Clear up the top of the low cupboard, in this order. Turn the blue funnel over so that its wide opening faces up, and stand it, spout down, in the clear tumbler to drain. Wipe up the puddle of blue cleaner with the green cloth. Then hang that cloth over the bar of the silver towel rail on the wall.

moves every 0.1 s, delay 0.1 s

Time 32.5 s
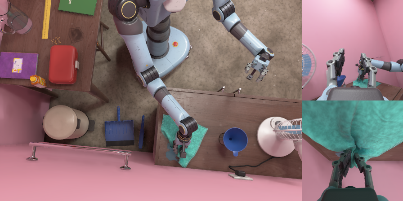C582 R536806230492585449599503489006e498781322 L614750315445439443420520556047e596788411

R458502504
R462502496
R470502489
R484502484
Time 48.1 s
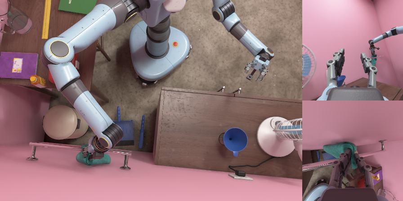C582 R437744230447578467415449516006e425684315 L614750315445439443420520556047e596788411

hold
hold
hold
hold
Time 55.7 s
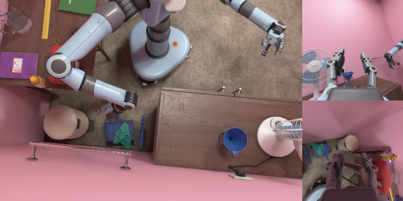C582 R439797274433571477426441532050e412721317 L635745345455440434412520543047e607794439

R482549526506501499500e488538523 L517495524499496500500
R481547529506501499500 L509497513
R481546525506502498500 L502499505
R483544517505504497500
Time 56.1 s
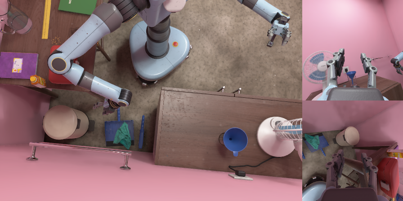C582 R431817284434574484426439528050e407738326 L641743354457440432410521539047e612792450

R487543501502506495500
R490543485499507493500
R493545474497508490500
R497547470496508489500
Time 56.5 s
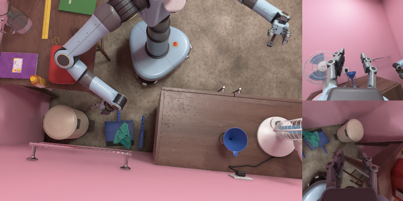C582 R426835283439579492424444533050e407756337 L641743354457440433410521539047e612792450

R503549472497507489500
R509552477498506489500
R515553484500504489500
R521552490501502490500
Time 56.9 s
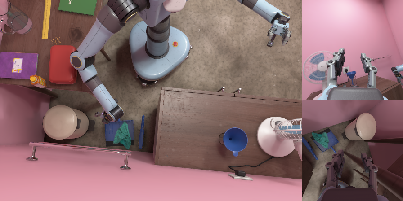C582 R428856273451587496420457542050e418774341 L641743354457440432410521539047e612792450

R529549495501500490500
R535547498502499491500
R539544502503497491500
R542540504503496492500
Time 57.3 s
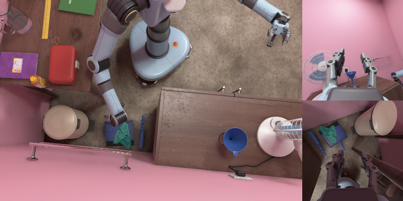C582 R440876272462593500415466541050e435787340 L641743354457440433410521538047e612792450

R543535506503496493500
R543530507503495493500
R534522506502496495500
R522513504501497497500
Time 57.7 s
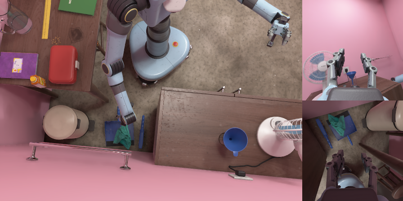C582 R457890274472596503410472533050e452793338 L641743354457440433410521538047e612792450

R511506502
hold
R500500500500500499500
hold
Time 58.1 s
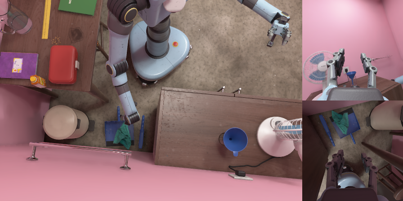C582 R461893275473596503409473532050e457794338 L641743354457440433410521539047e612792450

hold
L500500500
R500502500 L500503500
R499506500e500506500 L500506500e500507500
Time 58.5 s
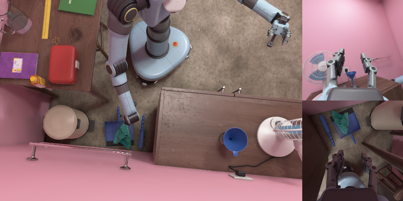C582 R461893275474596503409474531050e457794337 L641743354457440433410521538047e612792450

R500510501e499512500 L500511500e500512501
R500514501e497517501 L500514500e501517501
R500516500e498519500 L500516500e501519501
R499521500e499522500 L500521500e501522502
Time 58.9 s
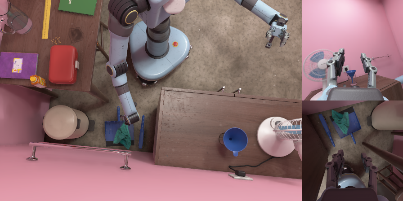C582 R461898275474596503409474531050e457798337 L641748354457440433410521538047e612796450

R499524500e501523499 L500524500e501524502
R500527501500500500500e504523497 L500527500500500501500e500524502
R500525501e503522498 L500526500e500523501
R500522500e501522499 L500523500e501522501
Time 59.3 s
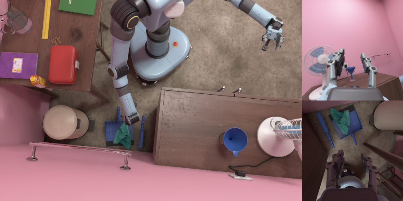C582 R461908275474596504409474531050e457806337 L641759353458440432410520538047e612805451

R499520500500500500500e498522500 L500520501e502522502
R499520500e498523500 L500520501e503522502
R499521500e498523500 L500521500e502523502
R500522500e499523500 L500522500e502523501
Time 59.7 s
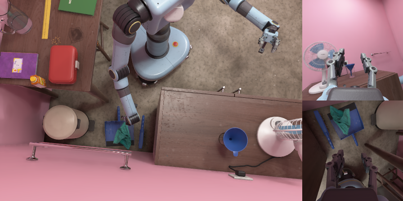C582 R461917275473596504409474531050e457815337 L641768354458440432410520539047e612814451

R500522501e498523500 L500522500e502523502
R500522501500500500500e499523500 L500522500e502523502
R500521501e498523500 L500521500e502523502
R500521500e498523500 L500521500e503523502
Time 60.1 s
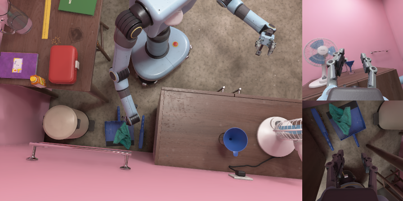C582 R460926275473596504409473531050e456825337 L641777353458440432410520538047e613824452

R500522500e498523500 L500522500e502523502
R500522501e498523500 L500522500501500500500e502523503
R500521500500500500500e498523500 L500522500e502522503
R499520501e497522500 L500521501500500500500e503522502
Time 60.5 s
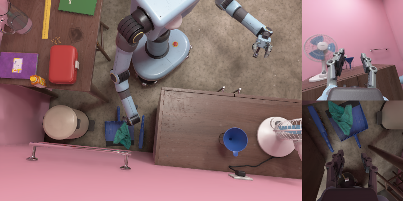C582 R461935275473596504409473531050e456834337 L641786353458440432410519539047e614833452

R500521500e498522500 L500521500e502523501
R500521500e497522500 L500520500e502523502
R500522500e499523499 L500522500e502523502
R499522500e498522499 L500522501e502523502
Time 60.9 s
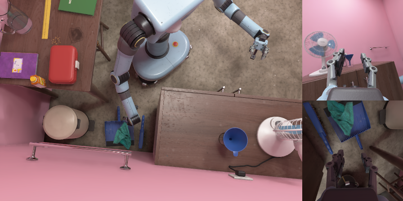C582 R460943276473596504409473531050e455843337 L641795353458440432410519538047e615842453

R500521500e498522499 L500521501e503522502
R500520500e497522500 L500520500e503522502
R500521500e498522499 L500522500e502522502
R499521500e498522499 L499522500e502522503
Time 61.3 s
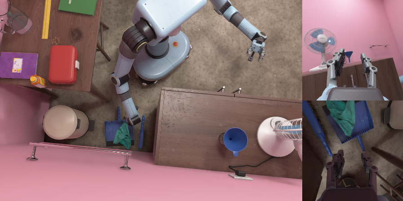C582 R460952276473596504409473531050e454852337 L641803353458440432410519539047e616851454

R500522500e498522499 L499522500e503522503
R500522500e498522499 L500522500e503522503
R500521500e497522500 L500520500e504522503
R500521500e497522499 L500520501e504522503
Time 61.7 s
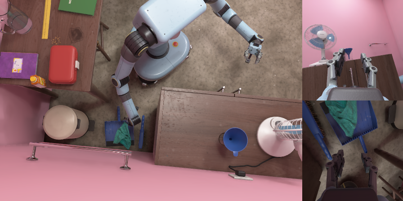C582 R460961276473596504409473531050e453860336 L641813353458440432410519538047e617860455

R500522501e498522499 L500522501e504522503
R500521500e498521499 L500522500e504521503
R500520500e497521499 L500520500e504521503
R500520499e498521499 L500520500e504521503
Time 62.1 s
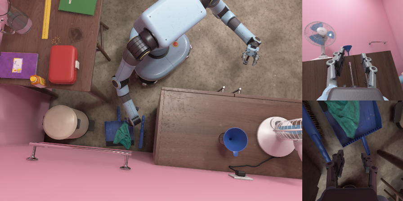C582 R460970276473596504409473531050e452869336 L641821353458440432410519539047e619868456

R500522500e499521498 L500521501e504521503
R501521499e498521498 L499521501e504520503
R501520499e497521499 L499519501e505520504
R501517499e494520499 L499516500e506520504
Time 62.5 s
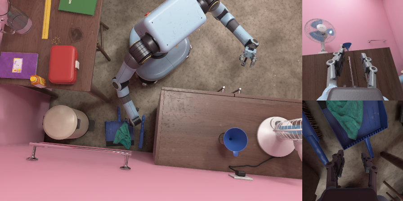C582 R460979275473596504409473531050e451878335 L641830354458440432410520539047e621877458

R501514499e493517499 L500513500e507517504
R501510499e495512499 L500510501e505512502
R501506498e498506499 L500505501499500499500e502506501
R501502498499500499500
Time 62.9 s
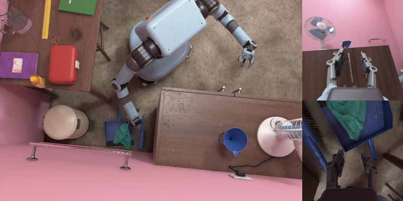C582 R461984275473596504409473531050e449885335 L641835354458440432410520539047e623883459

hold
hold
hold
hold
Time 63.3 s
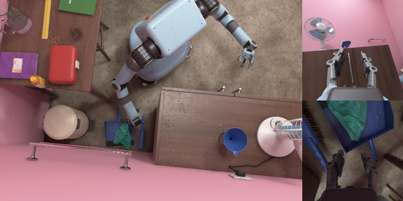C582 R461984274474596503409474532050e449885335 L641835354457440432410521538047e624884459

L499500501
R499501500500499500496
R498502499498499500500
R495505497496498499500
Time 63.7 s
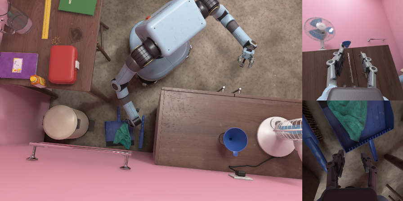C582 R461984274474597503408474531046e449885335 L641835354457440432410521538047e624884459

R491508495493496497500
R487511492490494496500
R485512490488494495500 L500500500
R484513489487493495500
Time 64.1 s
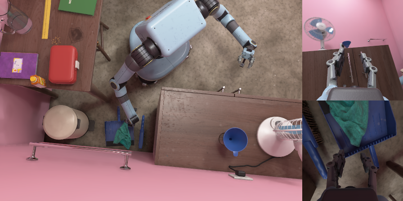C582 R457988272478597491406481528046e447884337 L641835354457440432410521538047e624884459

R484513489487493495500
R484513490487493495500
R485512490487493495500
R488510492489494496500
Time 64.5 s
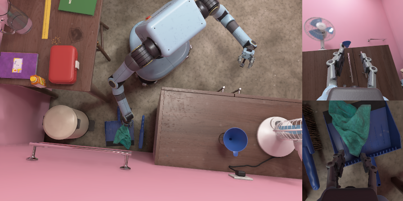C582 R451993267486595473403492522046e444883339 L641835354457440432410521538047e624884459

R491506495493496497500
R495503497496498498500
hold
hold
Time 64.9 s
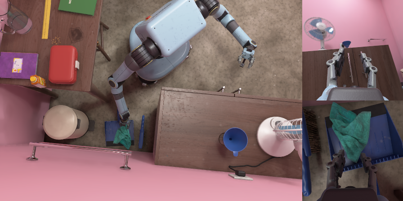C582 R448996265492593463402498517046e444883340 L641835354457440432410521538047e624884459

hold
hold
hold
R500501500
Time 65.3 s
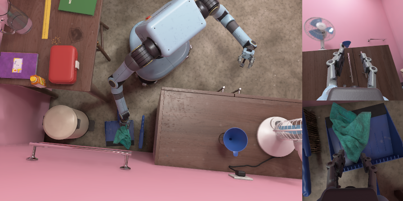C582 R448996265492593463402498517046e444883340 L641835354457440432410521538047e624884459

hold
hold
hold
R500504500
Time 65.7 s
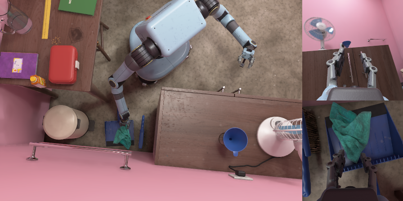C582 R448996265492593463402498517046e444884340 L641835354457440432410521538047e624884459

R500509501
R500517502
R499521503
R499520502
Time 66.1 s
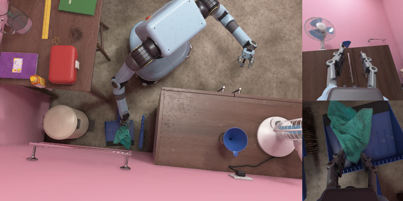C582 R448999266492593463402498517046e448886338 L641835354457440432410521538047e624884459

R499515502499500501500
R500508501
hold
hold
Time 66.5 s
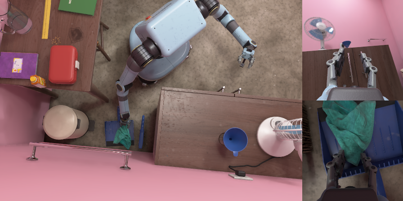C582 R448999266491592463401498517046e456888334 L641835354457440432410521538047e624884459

R499499500
hold
R499500500
R500502500
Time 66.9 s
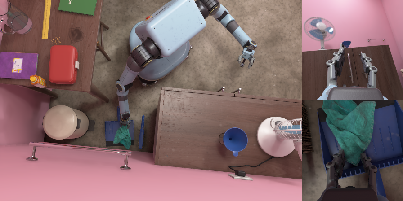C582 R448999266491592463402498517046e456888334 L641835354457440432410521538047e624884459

R500503500
R500503500
R499503500
R500503500
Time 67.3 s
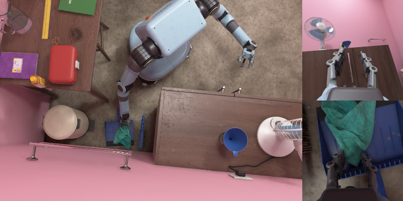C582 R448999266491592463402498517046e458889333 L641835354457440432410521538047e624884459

R499503501
R500503500
R500500500
hold
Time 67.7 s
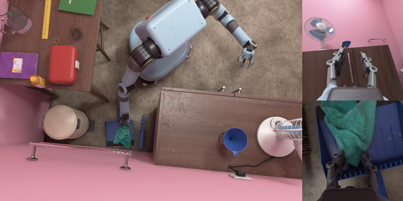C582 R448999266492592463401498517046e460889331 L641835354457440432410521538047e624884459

hold
hold
hold
hold
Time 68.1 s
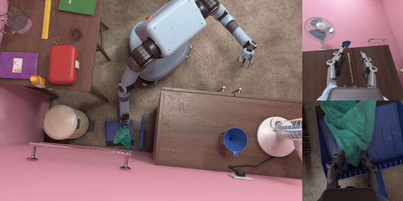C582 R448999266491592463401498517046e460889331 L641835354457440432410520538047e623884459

R500500500500500500460
R500500500500500500460
R500500500500500500460
R500500500500500500466
